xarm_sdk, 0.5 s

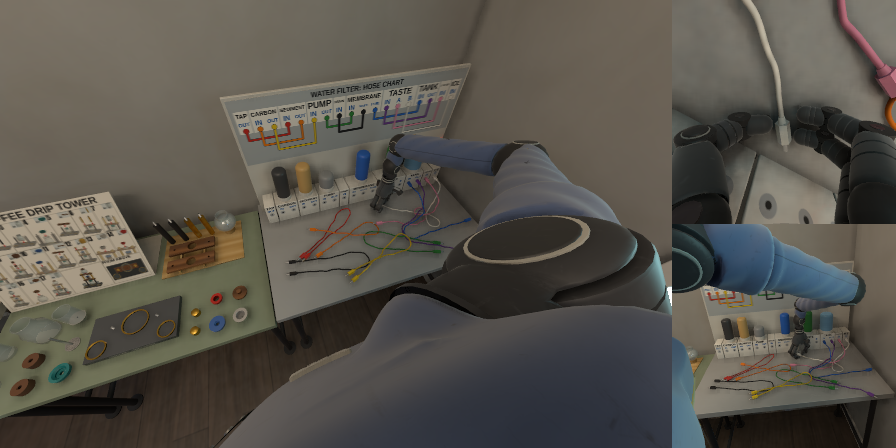R 665 -711 2, 3 1 -100, -28 96 0, 26, tips 0 -25 158, 15 24 159, -15 23 160. Base. Head -34 52. Camera 117 -52 904, 51 -35 -79, -57 -82 0
arm.set_servo_cartesian([665.0, -711.1, 2.5, 179.9, 1.5, -163.8])
arm.set_gripper_position(146)
arm.move_thumb(0.0, -25.2, 158.3)
arm.move_index(15.2, 23.8, 159.5)
arm.move_middle(-15.2, 23.2, 159.8)
base.move(0.0, 0.0, 0.0)
head.move(-34.4, 51.6)

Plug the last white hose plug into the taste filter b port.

arm.set_servo_cartesian([664.7, -712.6, 0.7, 179.9, 1.5, -163.8])
arm.set_gripper_position(89)
arm.move_thumb(0.0, -20.0, 158.8)
arm.move_index(15.2, 17.9, 159.9)
arm.move_middle(-15.2, 18.3, 159.9)
base.move(0.1, 0.0, 0.0)
